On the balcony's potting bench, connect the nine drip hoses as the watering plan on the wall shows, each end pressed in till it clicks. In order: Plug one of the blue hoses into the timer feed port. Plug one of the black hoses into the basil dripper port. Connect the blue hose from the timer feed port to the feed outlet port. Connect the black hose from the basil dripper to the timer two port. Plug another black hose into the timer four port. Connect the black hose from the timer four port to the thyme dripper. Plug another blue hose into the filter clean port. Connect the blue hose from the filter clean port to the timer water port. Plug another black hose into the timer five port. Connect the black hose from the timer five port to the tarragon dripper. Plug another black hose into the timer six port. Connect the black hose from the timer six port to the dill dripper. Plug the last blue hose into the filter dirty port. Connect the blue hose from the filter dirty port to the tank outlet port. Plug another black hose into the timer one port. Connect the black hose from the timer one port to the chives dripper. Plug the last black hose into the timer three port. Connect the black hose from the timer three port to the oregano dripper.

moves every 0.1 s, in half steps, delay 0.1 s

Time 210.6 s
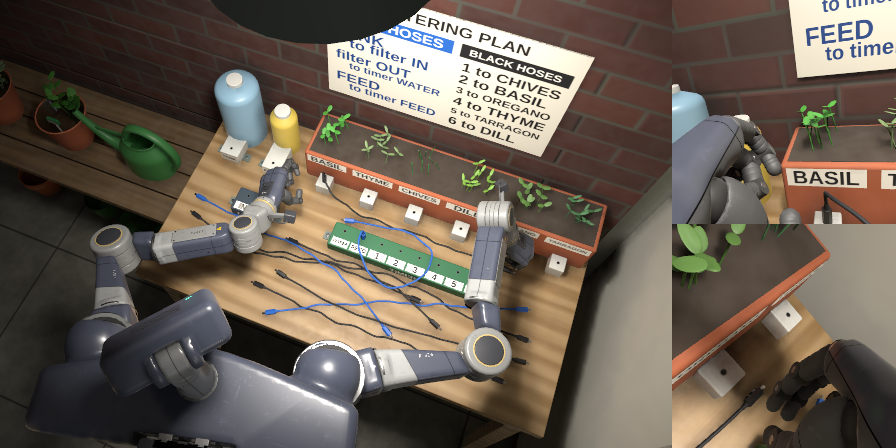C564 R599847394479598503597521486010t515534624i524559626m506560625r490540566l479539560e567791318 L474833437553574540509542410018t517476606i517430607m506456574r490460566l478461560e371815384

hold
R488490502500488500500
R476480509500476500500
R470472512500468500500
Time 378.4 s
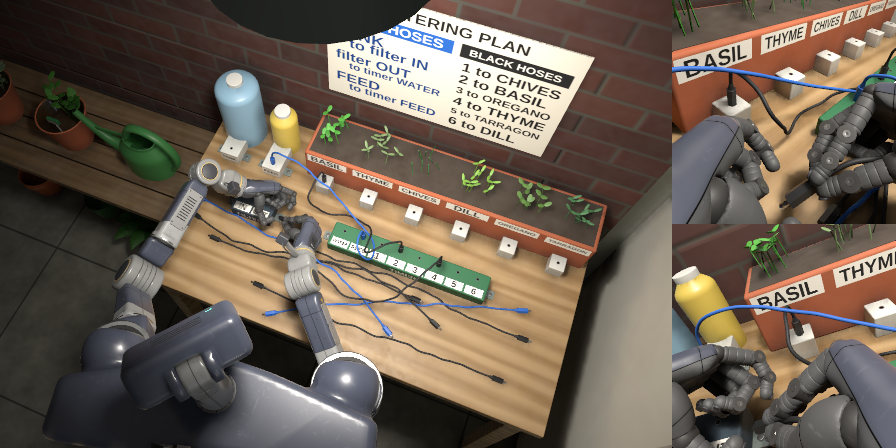C564 R465854420441558557571502571000t515538625i523546624m506554626r490542560l479540555e503860306 L460859427540574447420500440026t516482606i516425608m506456574r490460566l478461559e381830372

R535430499498502500500 L500460510510490502500e483488504
R544414501496504497500 L508462503512488502500
R550406502496504497500 L512468498512488502500
R549402499496504499500e514478579 L515478494512488502500
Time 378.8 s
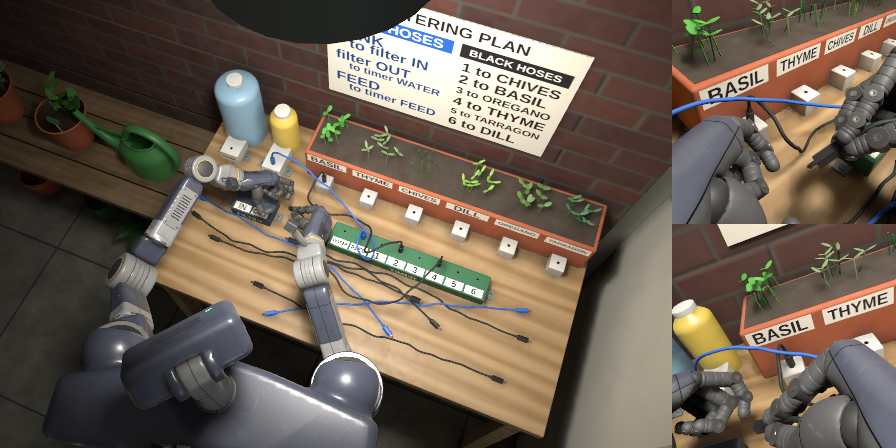C564 R474838421444559557572502569000t515538625i523546624m506554626r490542560l479540555e503859313 L460851430543579456425504434026t516482606i516425608m506456574r490460566l478461559e378828372

R548402501496504499500 L515482494512488502500
R550404504496504497500 L515486494512488502500
R552406506494506497500 L515490494512488502500
R556408515488512496500 L515492494514488502500
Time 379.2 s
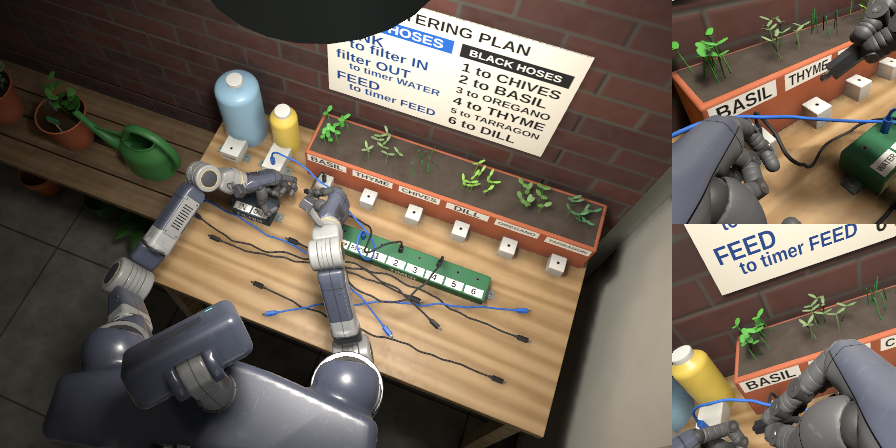C564 R485817422446562557575503566000t515538625i523546624m506554626r490542560l479540555e506853332 L464848430545583468431509428026t516482606i516425608m506456574r490460566l478461559e375830370

R559416525484516496500 L515492496514488502500
R559432537481522493500 L515496496512488502500
R556452547477526492500 L515498494512486502500
R547472550477528490500 L515498494512486502500
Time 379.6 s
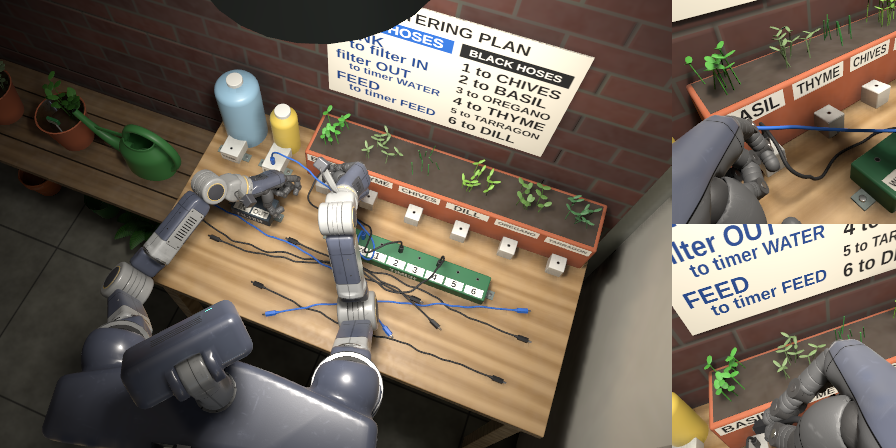C564 R498801429457571555583508554000t515538625i523546624m506554626r490542560l479540555e508836354 L467847430546587480438515423026t516482606i516425608m506456574r490460566l478461559e374832368

R541488547477528490500 L515498494514488502500
R536502540477528490500 L515498494514488502500
R534514531477528490500 L515498494512488502500e502504498
R531528525477528490500 L515498494512488502500
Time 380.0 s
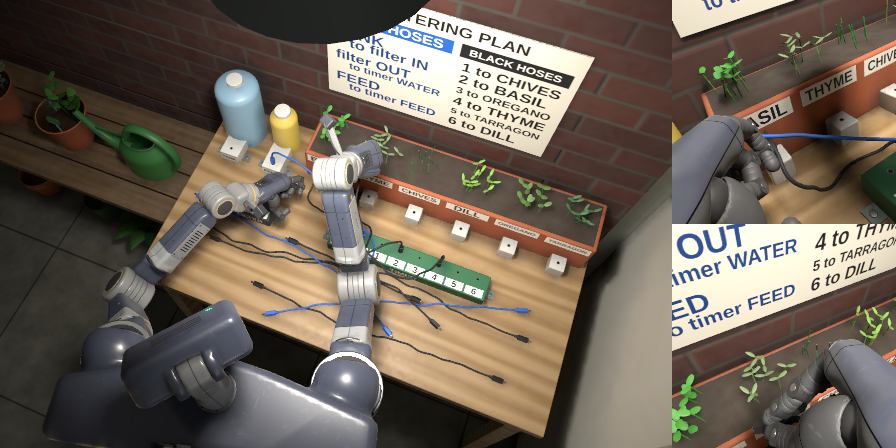C564 R507800439474584548594510534000t515538625i523546624m506554626r490542560l479540555e509821364 L470847430546589494446522419026t516482606i516425608m506456574r490460566l478461559e375834366

R528542518477526492500 L515500496514488502500
R524554512475526492500e501484506 L517500495514488502500
R521566507475528490500 L517498495512488504500
R522580503477528490500 L515498494512488502500
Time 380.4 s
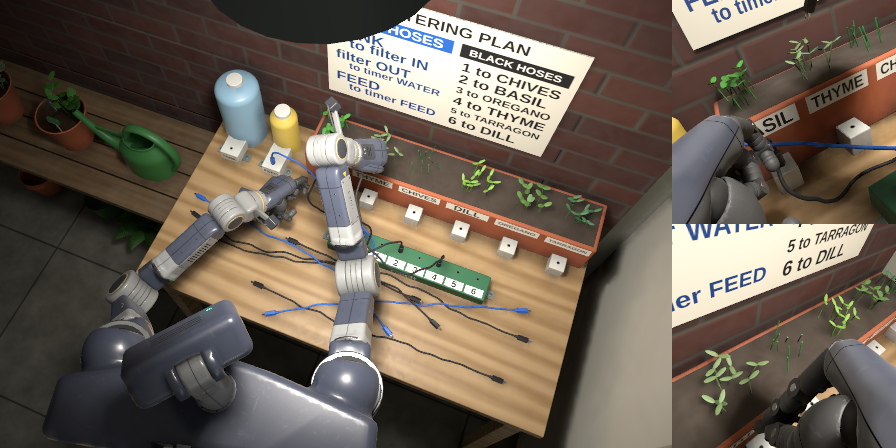C564 R514811443488593535599508512000t515538625i523546624m506554626r490542560l479540555e508816367 L474847430544589506453529417026t516482606i516425608m506456574r490460566l478461559e376837364

R518594503481522493500 L515500494514488502500
R510600500488514496500 L515500496514488502500
R505598497494506497500 L515498496512488502500
R501588496 L513498494510490502500
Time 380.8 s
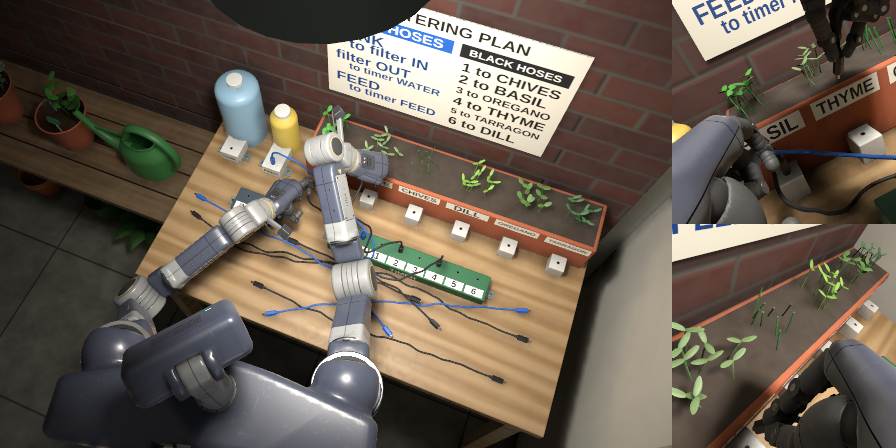C564 R517832443497597524600504497000t515538625i523546624m506554626r490542560l479540555e507819366 L477847430542589519460537416026t516482606i516425608m506456574r490460566l478461559e380840362

R500576498 L511498494510492502500
R500562498 L509500497508492501500
R499546496 L507500497
R498522498 L502498498502498500500
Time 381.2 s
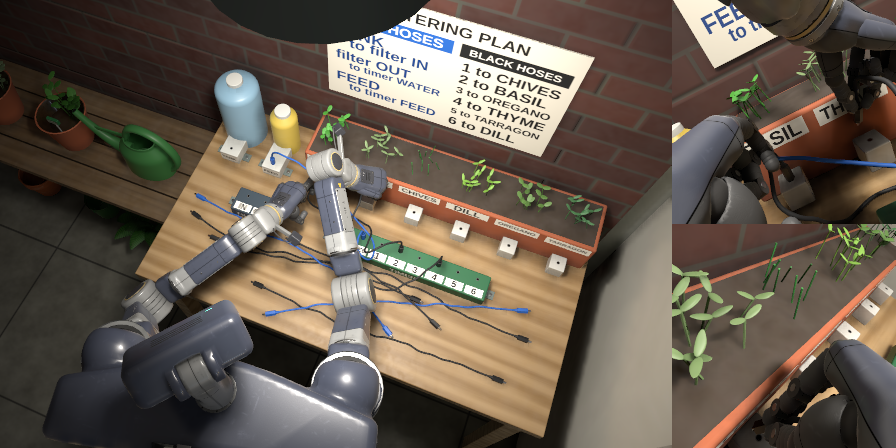C564 R518848443498597524600503496000t515538625i523546624m506554626r490542560l479540555e506827361 L479847429539588527465541416026t516482606i516425608m506456574r490460566l478461559e384842361

hold
R500496498
hold
hold
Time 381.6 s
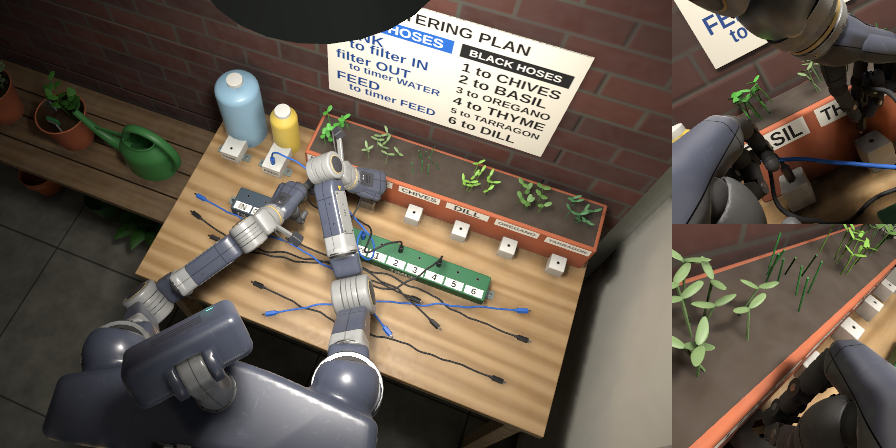C564 R518850443498597524600503497000t515538625i523546624m506554626r490542560l479540555e506829360 L479847430539588528466542416026t516482606i516425608m506456574r490460566l478461559e384843361

hold
R501496496 L500500498
L498502498
hold
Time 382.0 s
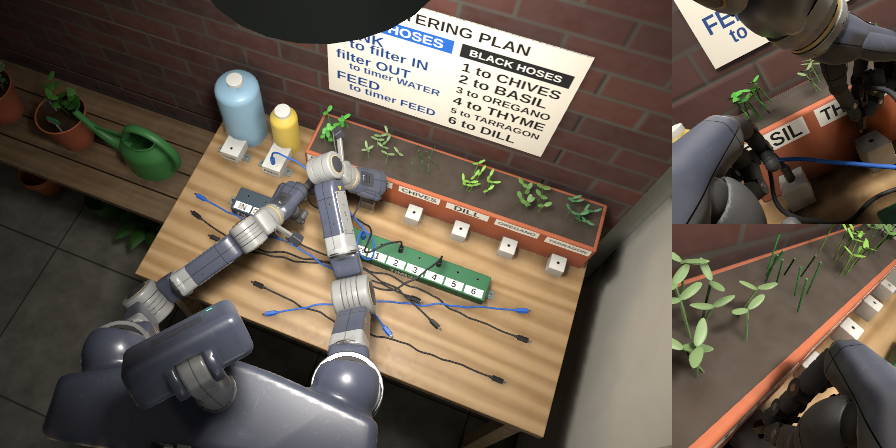C564 R518850443498597524600503497000t515538625i523546624m506554626r490542560l479540555e506829360 L479847430539588528466542416026t516482606i516425608m506456574r490460566l478461559e384843361

hold
L501498496
hold
L500498498
L489494508e489490508
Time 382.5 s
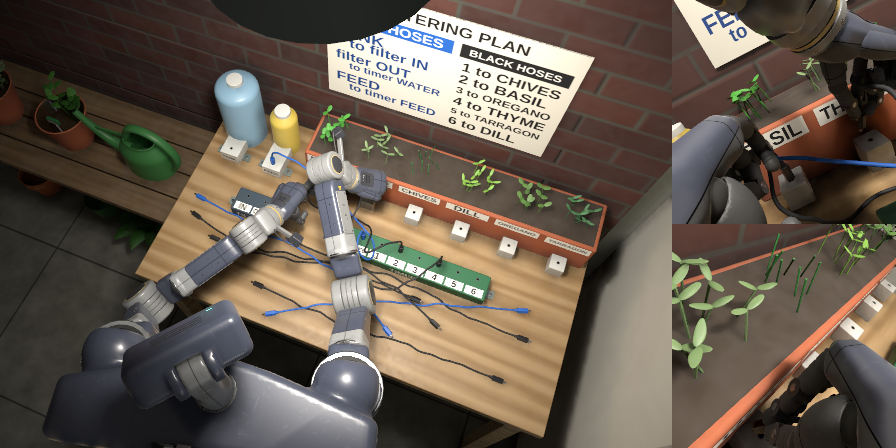C564 R518850443498597524600503497000t515538625i523546624m506554626r490542560l479540555e506829360 L479847429539588528465542416026t516482606i516425608m506456574r490460566l478461559e384843360

L475490520
L468488523
L470488522
L482492513
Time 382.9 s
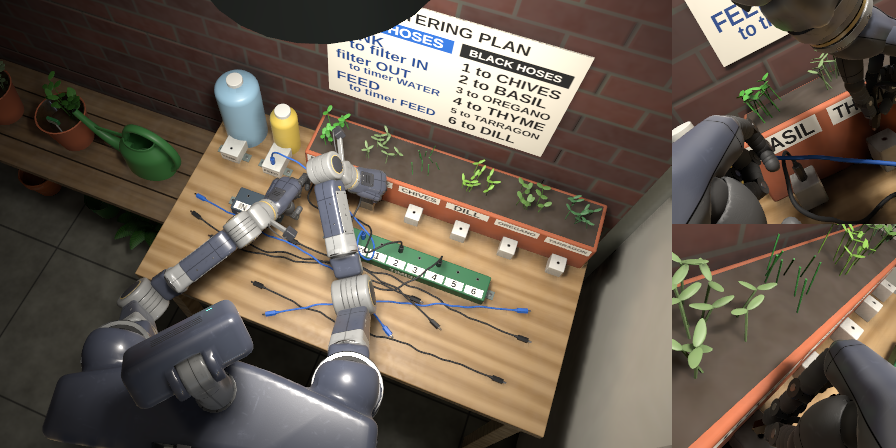C564 R518850443498597524600503497000t515538625i523546624m506554626r490542560l479540555e506829360 L475845433539588528465542416026t516482606i516425608m506456574r490460566l478461559e381841361

R500498498
hold
L500498498
hold
R501502494496500499500
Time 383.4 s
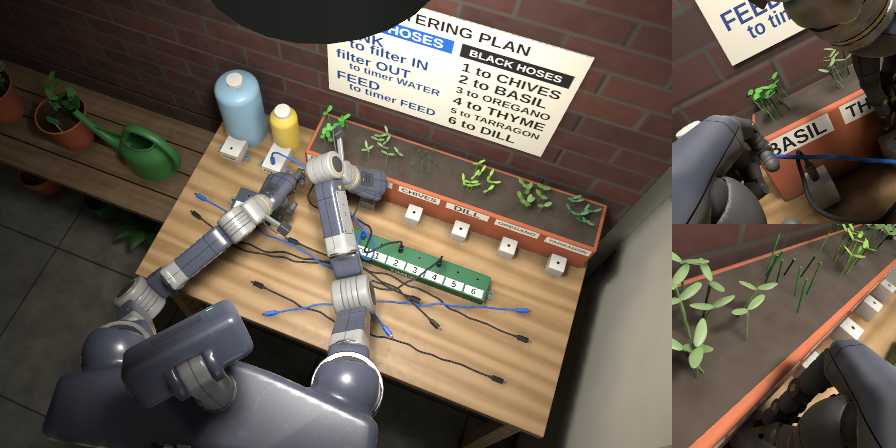C564 R518850443498597524600503497000t515538625i523546624m506554626r490542560l479540555e506829360 L473844435539588528465542416026t516482606i516425608m506456574r490460566l478461559e380840362

R501506492492500497500t501508498
R501510492492500497500
R502512490492500497500
R501512494i500501500
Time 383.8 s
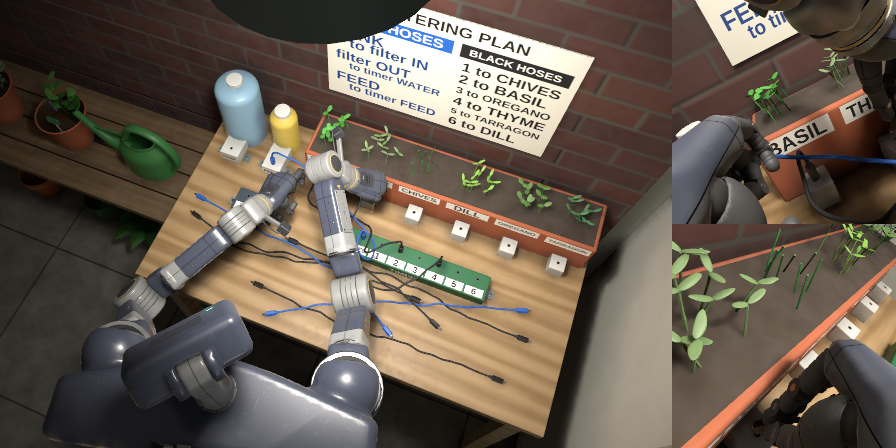C564 R518852442499598520600501496000t515538625i523546624m506554626r490542560l479540555e506828360 L473844435539588528466542416026t516482606i516425608m506456574r490460566l478461559e380840362

R498512500
R497508504
R495508507
R495508509
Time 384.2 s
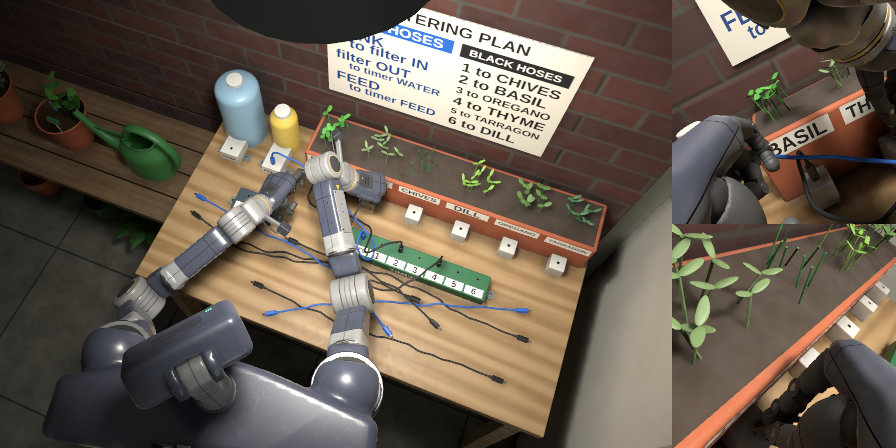C564 R518853442501598518600500496000t515538625i523546624m506554626r490542560l479540555e505828360 L473844435539588528466542416026t516482606i516425608m506456574r490460566l478461559e380840362

hold
hold
hold
R501500496
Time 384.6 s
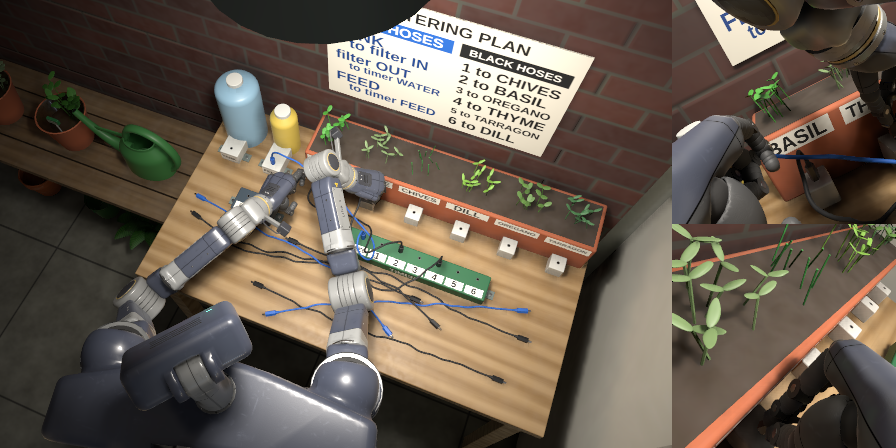C564 R517853443501598518600500496000t514538625i522545624m506555626r490542560l479540555e505826361 L473844435539588528466542416026t516482606i516425608m506456574r490460566l478461559e380840362

R501492494
hold
R501494496
hold
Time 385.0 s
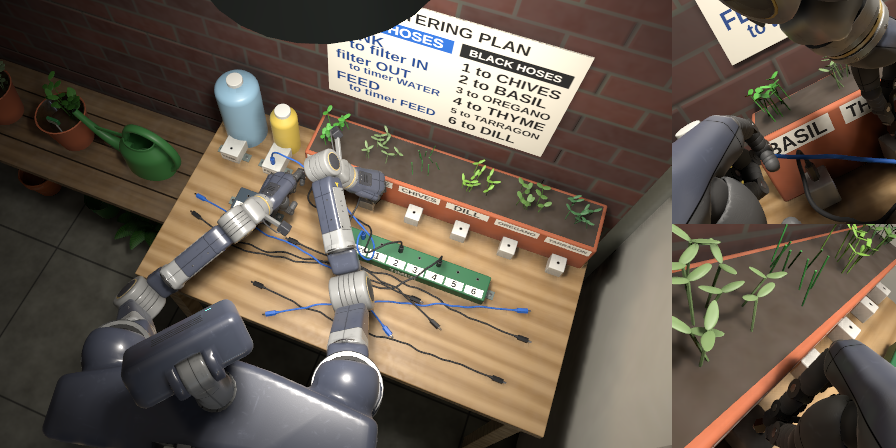C564 R517853443500598518600500496000t514538625i522545624m506555626r490542560l479540555e505827361 L473845435539588527465542416026t516482606i516425608m506456574r490460566l478461559e380840362

hold
R502498490
R500500484
hold
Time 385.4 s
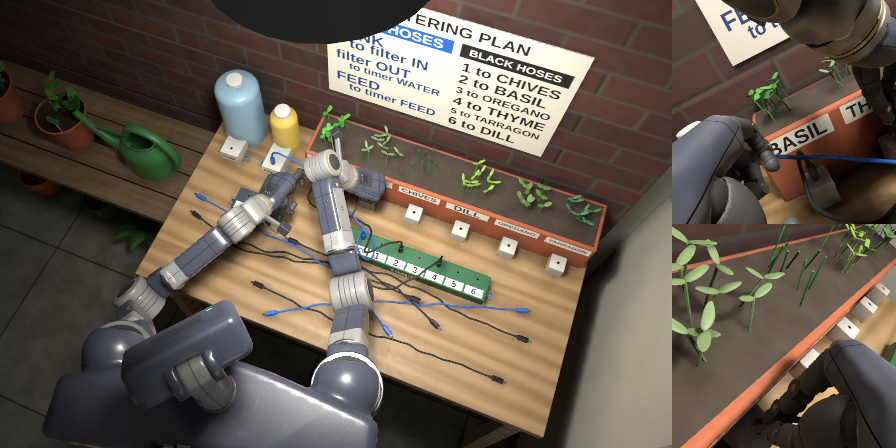C564 R518852442500598518600500496000t514539625i522545624m506555626r490542560l479540555e505827361 L473844435539588528466542416026t516482606i516425608m506456574r490460566l478461559e380840362

R501498494
hold
hold
hold
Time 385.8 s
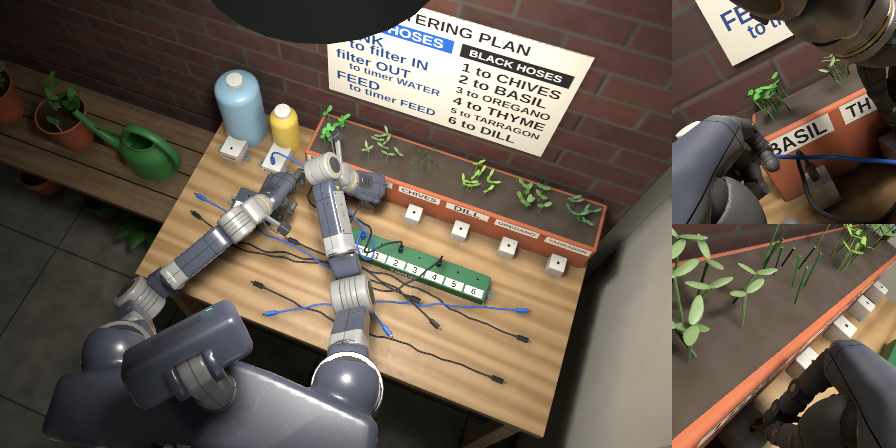C564 R518852441500598518600500496000t514539625i522545624m506555626r490542560l479540555e505829360 L473844435539588528466542416026t516482606i516425608m506456574r490460566l478461559e380840362

hold
R498504498
R498508500
R499508504
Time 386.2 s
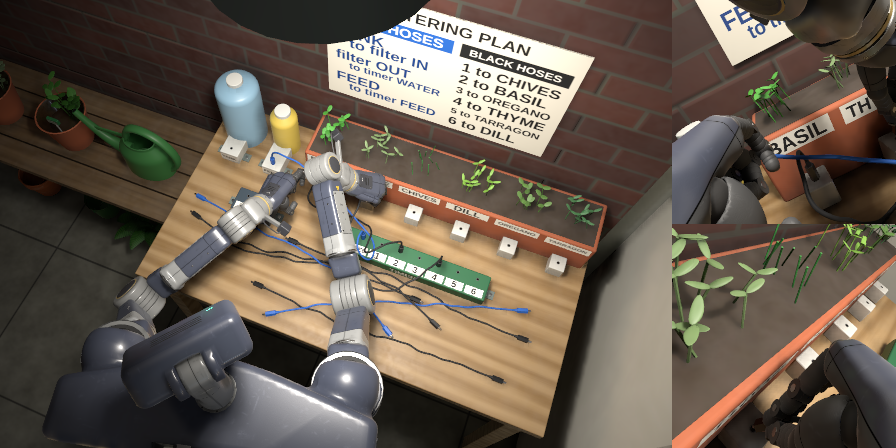C564 R518853441500598518600500496000t514539625i522545624m506555626r490542560l479540555e505829360 L473844435539588528466542416026t516482606i516425608m506456574r490460566l478461559e380840362

R499504508
R498506510
R500508512500500500500
R499508508
